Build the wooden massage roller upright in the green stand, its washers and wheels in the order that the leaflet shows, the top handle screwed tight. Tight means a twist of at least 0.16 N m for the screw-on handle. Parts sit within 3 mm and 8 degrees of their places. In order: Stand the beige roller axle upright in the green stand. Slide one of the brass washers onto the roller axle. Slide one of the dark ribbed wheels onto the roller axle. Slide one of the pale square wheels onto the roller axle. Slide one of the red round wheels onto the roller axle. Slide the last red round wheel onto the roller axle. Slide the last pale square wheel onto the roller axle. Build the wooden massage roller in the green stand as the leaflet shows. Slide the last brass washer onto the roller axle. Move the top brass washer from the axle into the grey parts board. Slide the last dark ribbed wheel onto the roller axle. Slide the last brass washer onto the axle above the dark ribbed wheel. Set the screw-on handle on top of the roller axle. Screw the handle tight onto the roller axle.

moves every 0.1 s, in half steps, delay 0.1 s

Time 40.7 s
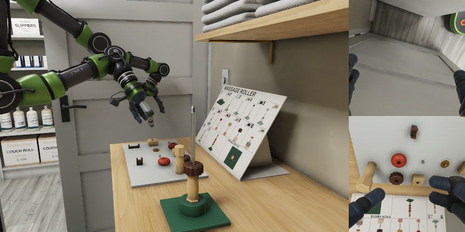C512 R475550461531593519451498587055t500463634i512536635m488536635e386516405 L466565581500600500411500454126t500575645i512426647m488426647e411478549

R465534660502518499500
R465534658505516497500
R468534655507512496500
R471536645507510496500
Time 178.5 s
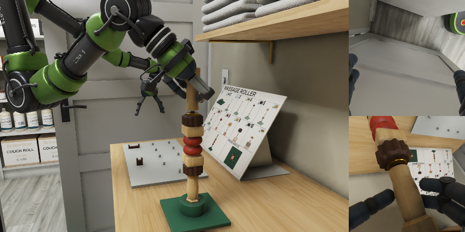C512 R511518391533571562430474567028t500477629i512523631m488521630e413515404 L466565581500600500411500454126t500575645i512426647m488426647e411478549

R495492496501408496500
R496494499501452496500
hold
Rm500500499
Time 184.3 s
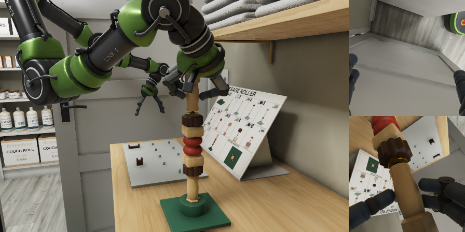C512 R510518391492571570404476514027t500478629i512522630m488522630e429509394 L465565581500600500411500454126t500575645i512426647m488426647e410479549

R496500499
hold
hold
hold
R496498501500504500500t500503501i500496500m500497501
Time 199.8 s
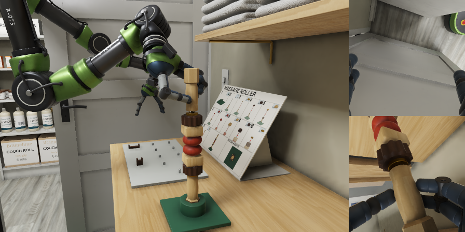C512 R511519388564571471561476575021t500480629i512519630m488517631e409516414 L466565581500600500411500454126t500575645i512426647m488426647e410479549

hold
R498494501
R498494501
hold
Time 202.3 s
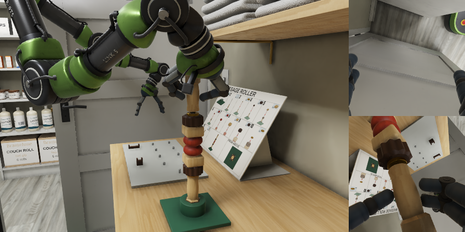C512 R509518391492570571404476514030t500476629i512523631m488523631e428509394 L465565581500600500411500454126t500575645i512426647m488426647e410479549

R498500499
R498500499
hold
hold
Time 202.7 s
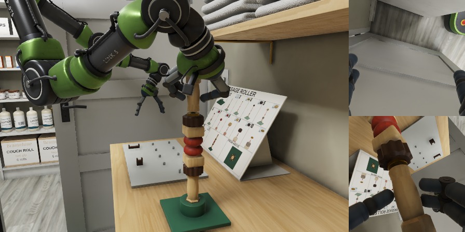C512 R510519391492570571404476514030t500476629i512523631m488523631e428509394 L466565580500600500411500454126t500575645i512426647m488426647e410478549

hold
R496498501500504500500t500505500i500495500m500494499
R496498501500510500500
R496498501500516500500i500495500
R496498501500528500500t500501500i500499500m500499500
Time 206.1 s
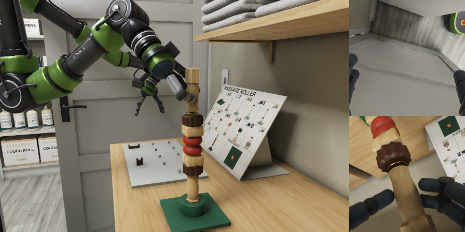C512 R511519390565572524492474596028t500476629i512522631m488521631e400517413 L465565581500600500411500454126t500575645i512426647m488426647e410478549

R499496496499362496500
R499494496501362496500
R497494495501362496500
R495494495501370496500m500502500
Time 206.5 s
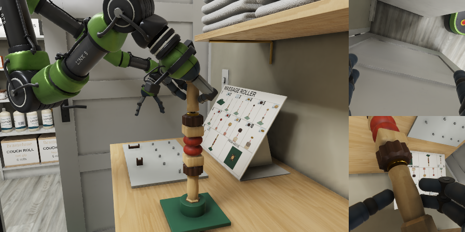C512 R511519391527571565424475559028t500476629i512523631m488521631e412515405 L466565581500600500411500454126t500575645i512426647m488426647e411478549

R495494496501408496500t500501500
R494494498501452498500
hold
R495496503
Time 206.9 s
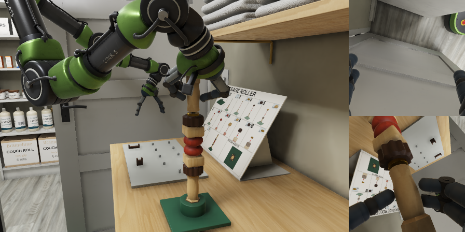C512 R510518391493571571404476514029t500477629i512523631m488523631e428509395 L466565580500600500411500454126t500575645i512426647m488426647e410478549

hold
hold
R498500499500504500500t500503501i500496500m500496500
R498502499500510500500t500504501i500495500m500495500
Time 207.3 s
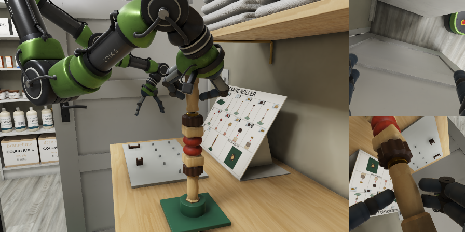C512 R510518391492571570404476514028t500477629i512522631m488523631e428509394 L465565581500600500411500454126t500575645i512426647m488426647e410479549

R498500499500518500500t500504501i500495500m500495500
R496500501500528500500t500501500i500499500m500499500
R495500503500564500500t500503498i500498499m500498499
R495502503500600500500t500506496i500496498m500496498
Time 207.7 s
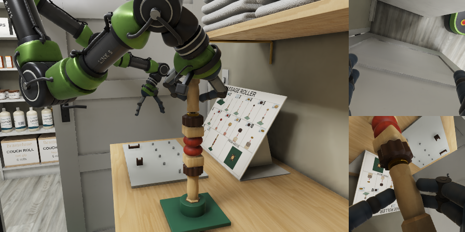C512 R510518391501571571407476526024t500479630i512520631m488520631e426510396 L466565581500600500411500454126t500575645i512426647m488426647e411478549

R495500503500628500500t500508495i500495497m500495497
R495498503500636500500t500506497
R495496503498640499500t500506497i500494498m500496498
R498496501499640498500
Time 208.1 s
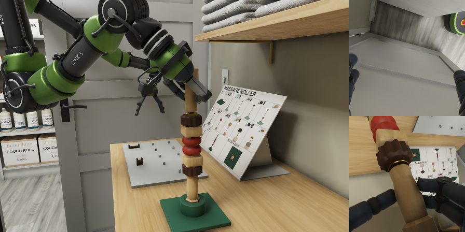C512 R511519391548571552449474582021t500481628i512520630m488518630e409516407 L465565581500600500411500454126t500575645i512426647m488426647e410478549

R498496499499640498500
R499496498499638498500
R499496498498628499500
R500496500498610499500
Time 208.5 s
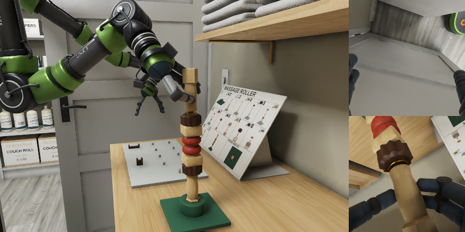C512 R511519389570571499526475593021t500481628i512520630m488518630e400517413 L465565581500600500411500454126t500575645i512426647m488426647e411478549

R500496500498572499500
R498496501498536499500
hold
hold
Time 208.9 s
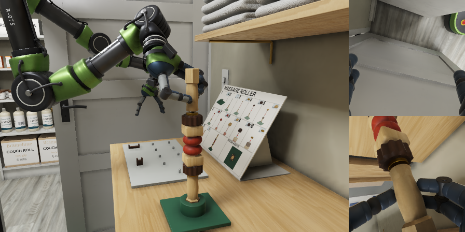C512 R511519389565570471561476575021t500481628i512520630m488518630e409516414 L466565581500600500411500454126t500575645i512426647m488426647e411478549

hold
hold
hold
R499496502500494500500t500503499i500497499m500498499
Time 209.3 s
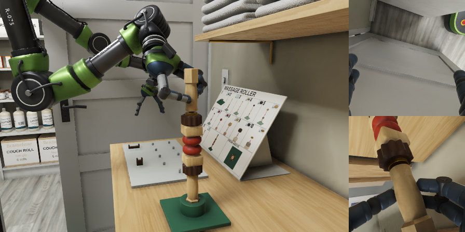C512 R511519389565570470561476575021t500480628i512520630m488518630e409516414 L466565581500600500411500454126t500575645i512426647m488426647e410479549

R498496499500482500500t500500501i500499500m500499500
R496496499502446501500t500498500i500501500m500502500
R496498499502410501500t500497500i500503500m500503500
R494498498502382501500t500498499
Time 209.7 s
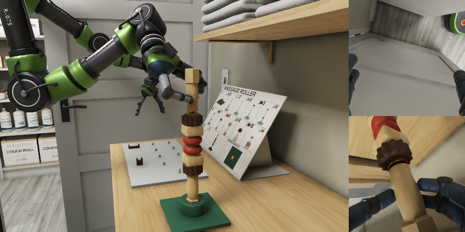C512 R512519389568571484546475585024t500479629i512521631m488519630e407516414 L466565581500600500411500454126t500575645i512426647m488426647e410479549

R494498500501370498500
R496498499499364496500
R499496498499364496500
R499494496499364496500
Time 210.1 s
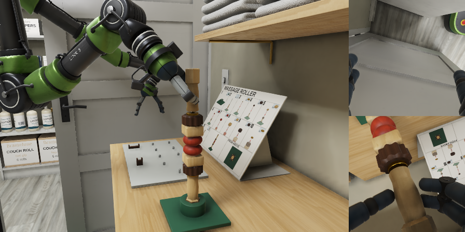C512 R511519391559571537473474593028t500477628i512523631m488522631e401516412 L465565581500600500411500454126t500575645i512426647m488426647e411478549

R499494496499364496500
R497496495501362496500
R495494495501370496500m500501500
R495492496501408496500
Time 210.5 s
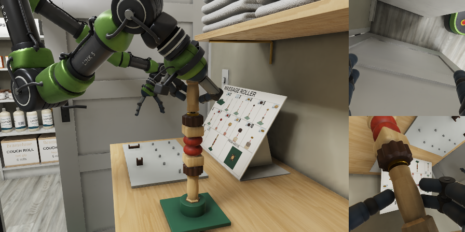C512 R510519391514571569414475544028t500477628i512523631m488521631e417513402 L466565581500600500411500454126t500575645i512426647m488426647e411478549

R496494499501452496500
hold
hold
hold
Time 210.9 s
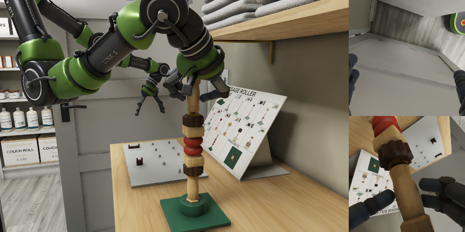C512 R510519391494570571404476515029t500477628i512523631m488522631e428509395 L466565580500600500411500454126t500575645i512426647m488426647e410479549

hold
hold
R498500499
hold
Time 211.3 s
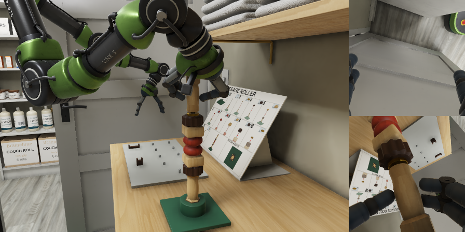C512 R510519391494570571404476515029t500477628i512523631m488522631e428509395 L466565581500600500411500454126t500575645i512426647m488426647e410478549

R496500501
hold
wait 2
R498498499500504500500t500503501i500495500m500496500
R498496499500510500500t500504501m500495500
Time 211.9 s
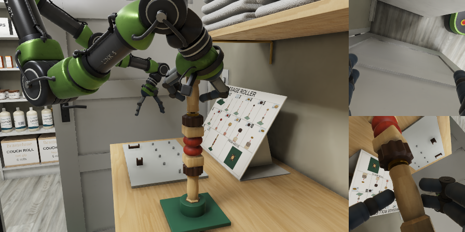C512 R510519391494570571404476516029t500477628i512523631m488522631e427509395 L466565581500600500411500454126t500575645i512426647m488426647e410478549

R496496499500518500500t500504501i500495500m500495500
R496498499500528500500t500501500i500499500m500499500
R496500501499562502500t500503498i500498499m500498499
R495500503499600502500t500506496i500496497m500496497
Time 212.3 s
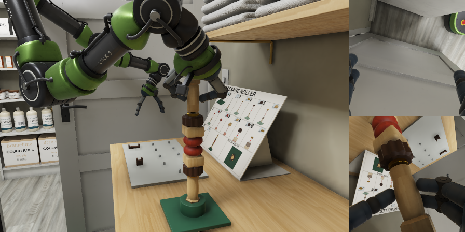C512 R510519391501570571406476525024t500479630i512519631m488520631e425510396 L466565581500600500411500454126t500575645i512426647m488426647e410478549

R493500504499626502500t500507496i500495497m500495497
R493498502500636500500
R495498503498638499500t500506497i500494498
R498498501498638499500m500496499
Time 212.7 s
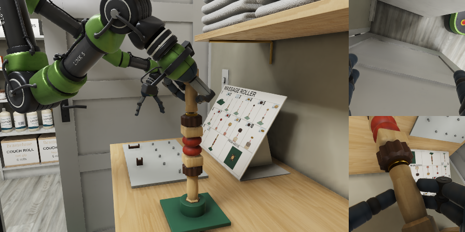C512 R511519391543571556442474577021t500480628i512519630m488518630e408516407 L466565581500600500411500454126t500575645i512426647m488426647e410478549

R500498500498640499500t500506498
R501496498499638498500
R501496498497626497500
R499496498496608499500
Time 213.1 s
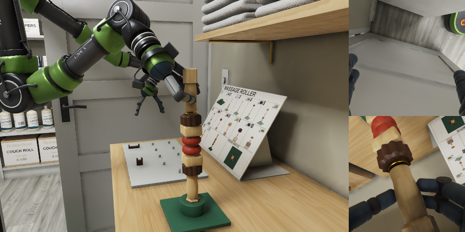C512 R511519390570571506518475595021t500481628i512520630m488518630e400517413 L465565581500600500411500454126t500575645i512426647m488426647e411478549

R498496499498572499500
hold
hold
hold
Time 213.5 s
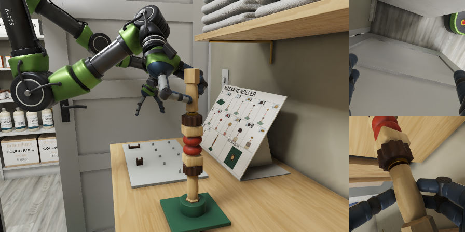C512 R511519388565570471561476576021t500480629i512519630m488518631e409516414 L466565581500600500411500454126t500575645i512426647m488426647e411478549

hold
hold
hold
hold
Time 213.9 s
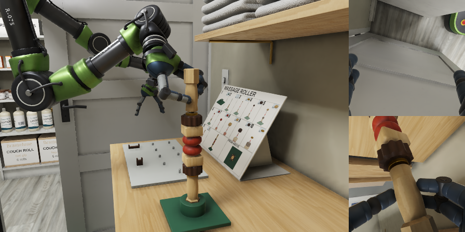C512 R511519388564571470561476575021t500480629i512519630m488518631e409516414 L466565581500600500411500454126t500575645i512426647m488426647e410479549

R498494501
hold
hold
R496494501500494500500t500505497i500495498m500497498
R496496501500482500500t500502499i500498499m500499499
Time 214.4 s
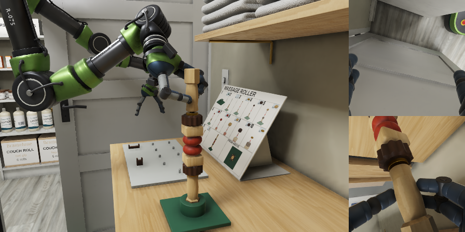C512 R511519388564571470561476575021t500480629i512519631m488518631e410516414 L466565581500600500411500454126t500575645i512426647m488426647e410479549

R496496501500446500500t500499500i500501500m500501500
R496498501502410501500t500498500i500502500m500502500
R494498498502382501500t500497500i500503500m500504500
R494498498501370498500m500503500
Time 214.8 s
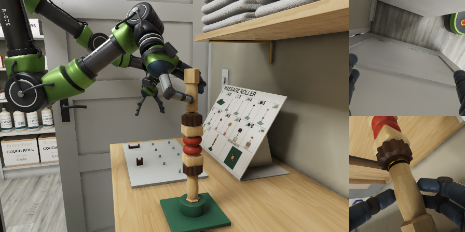C512 R512519389569571489539476589024t500479629i512521631m488519631e404516413 L466565581500600500411500454126t500575645i512426647m488426647e410479549

R496498499501364496500
R499496498499364496500
R499496496499364496500
R499496496499364496500m500501500
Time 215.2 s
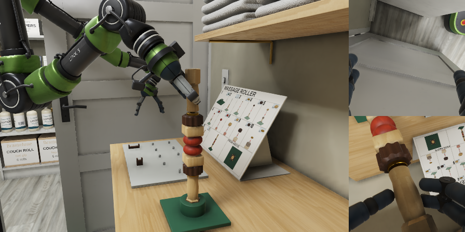C512 R511519391555571543464474590029t500476629i512523631m488522631e404516411 L465565581500600500411500454126t500575645i512426647m488426647e411478549

R497494495501362496500
R495494495501370496500
R495492496501408496500
R494494498501452498500
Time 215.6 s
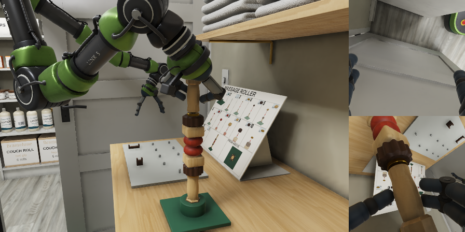C512 R510519391508571570410475535029t500476629i512523631m488523631e422511398 L466565581500600500411500454126t500575645i512426647m488426647e411478549

hold
hold
hold
hold
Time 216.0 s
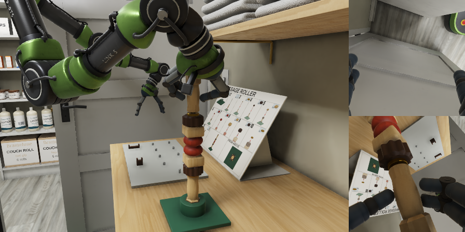C512 R510518391493571571404476515029t500476629i512523631m488523631e428509395 L466565581500600500411500454126t500575645i512426647m488426647e410479549

hold
R498500499
R498502499
hold
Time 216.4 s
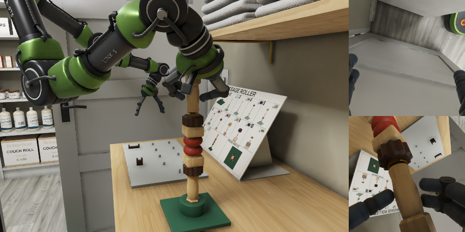C512 R510518391494571571404476516029t500476629i512523631m488523631e428509395 L466565581500600500411500454126t500575645i512426647m488426647e410478549

hold
hold
R496496501500504500500t500504501i500495500m500495500
R496496501500510500500
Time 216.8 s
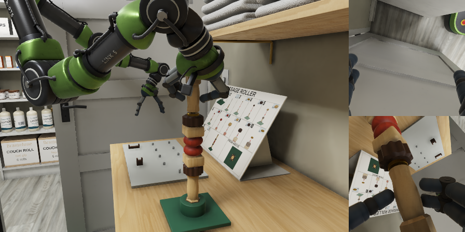C512 R510519391494571571404476516029t500476629i512523631m488523631e428509395 L466565581500600500411500454126t500575645i512426647m488426647e410478549

R496498501500518500500t500505500i500495500m500495500
R498498501501528498500t500499500i500495500m500500499
R497500503500562500500t500503498i500498499m500497498
R495500503500600500500t500506496i500497498m500495497
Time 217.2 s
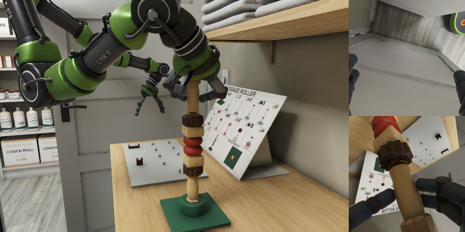C512 R510519391503571571407476528024t500478630i512518631m488520631e425510396 L466565581500600500411500454126t500575645i512426647m488426647e410478549

R493500504500626500500t500510495i500496497m500494497
R493498502500636500500t500508496m500495498
R495496503500638500500
R498496501498638499500 L496498499
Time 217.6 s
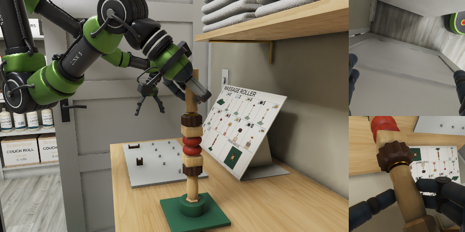C512 R511519391549571551450474583022t500480629i512519630m488519630e408516408 L465565581500600500411500454126t500575645i512426647m488426647e410478549

R500498500498638499500
R501496498496638499500
R499496498499626498500
R498494499499608498500
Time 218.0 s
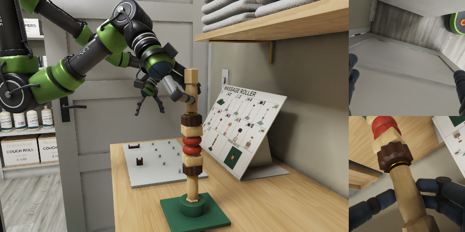C512 R511519389570571499527475593022t500480629i512519630m488519630e400517413 L465565581500600500411500454126t500575645i512426647m488426647e411478549

R498494499498572499500
hold
Rt500505498
Rt500504499i500496499m500497499
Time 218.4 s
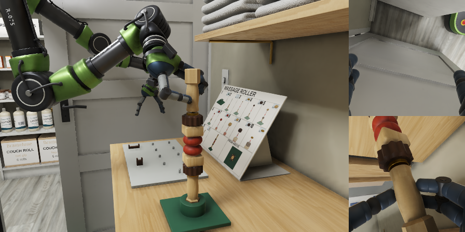C512 R511519388564571470561476575022t500480629i512519630m488519630e409516414 L466565581500600500411500454126t500575645i512426647m488426647e410479549

R496496501
Rt500505498
hold
R499498502500496500500t500503499i500498499m500498499
